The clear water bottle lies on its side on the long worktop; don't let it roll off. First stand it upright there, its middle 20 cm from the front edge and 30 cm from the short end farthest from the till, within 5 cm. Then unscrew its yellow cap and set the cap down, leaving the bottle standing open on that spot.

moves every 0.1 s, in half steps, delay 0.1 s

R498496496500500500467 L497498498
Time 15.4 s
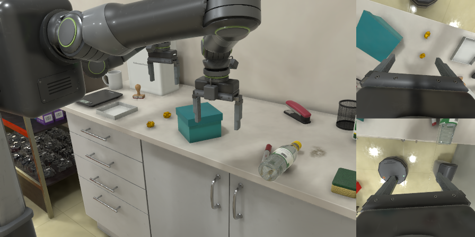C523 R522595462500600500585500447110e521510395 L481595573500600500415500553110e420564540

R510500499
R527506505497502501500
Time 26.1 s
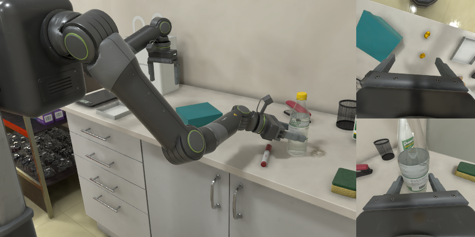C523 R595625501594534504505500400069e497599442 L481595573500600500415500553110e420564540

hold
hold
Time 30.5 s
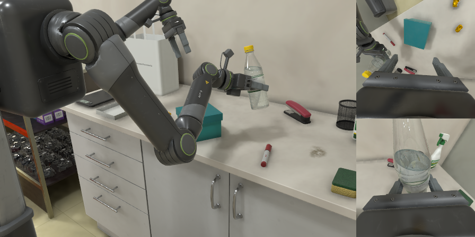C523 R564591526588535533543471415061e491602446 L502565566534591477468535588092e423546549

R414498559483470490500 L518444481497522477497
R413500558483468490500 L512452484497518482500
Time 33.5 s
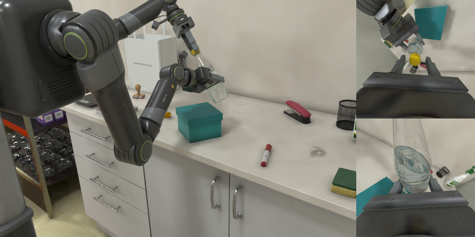C523 R531592550573536559567446450061e461610463 L513563558544584467490541591054e425541547

hold
L492496498500500500460
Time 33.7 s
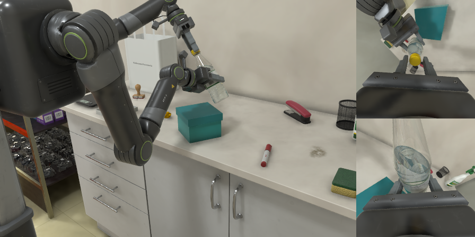C523 R531592550573536559567446450061e461610463 L513563558544584467490541591040e425541547

L492498498
hold
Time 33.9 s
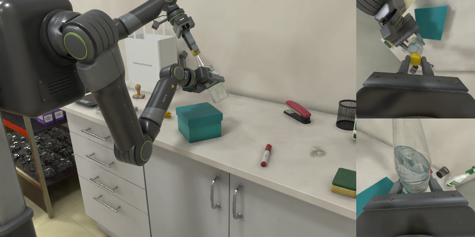C523 R531592550573535559567445450061e461610463 L513563558544584467489541591031e425541547

hold
hold
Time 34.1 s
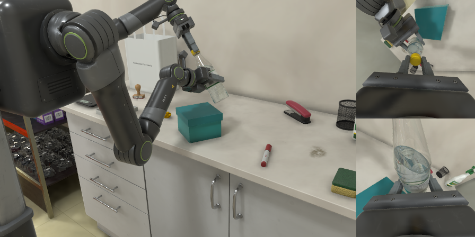C523 R531592550573536559567445450061e460610463 L513563558544584467490541591031e425541547

hold
hold
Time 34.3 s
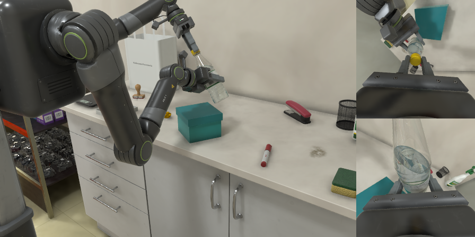C523 R531592550573536559567445450061e460610463 L513563558544584467490541591031e425541547

hold
L490496497
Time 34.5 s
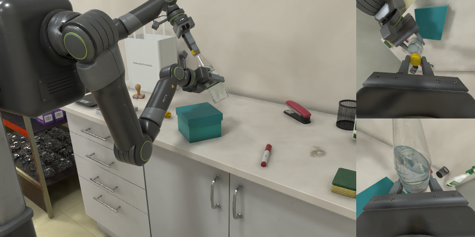C523 R531592550573536559567445450061e460610463 L513563558544584467490541591031e425541547

L489496496
R497496498 L488496497
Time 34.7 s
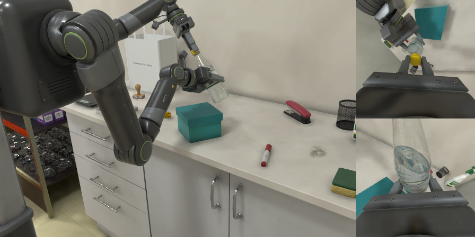C523 R531592550573535559567445450061e460610463 L513563558544584468489541591031e425541547

hold
hold
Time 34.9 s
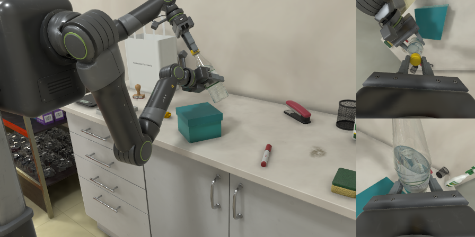C523 R531592550573535559567445450061e460610463 L512562558544584468490540591031e425542546

L490496497479464516500
L490496497459426529500
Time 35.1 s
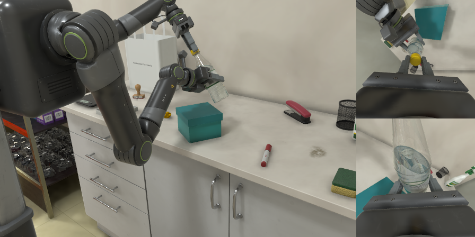C523 R531592550573535559567445450061e460610463 L512562558544584468490541591031e425542546

L490496497453410537500
L492496498450408538500
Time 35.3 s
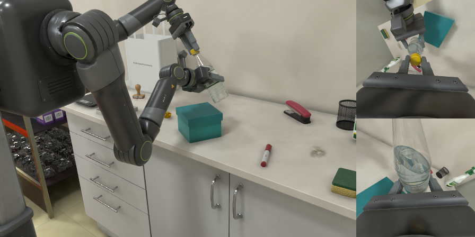C523 R531592550573535559567445450061e460610463 L512562558544584468454552572031e425542546

L491496499451408536500
L491496499451410536500
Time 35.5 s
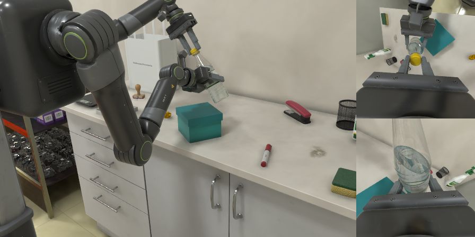C523 R531592550573535559567445450061e460610463 L512562558544584468426554540031e425542546

L491496499451410536500
L489496498453410537500
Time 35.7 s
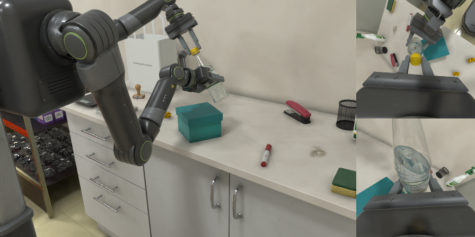C523 R531592550573535559567445450061e460610463 L512562558544584467414550513031e425542547

R497498498502500501500 L489496498453410537500
L491496499453410537500
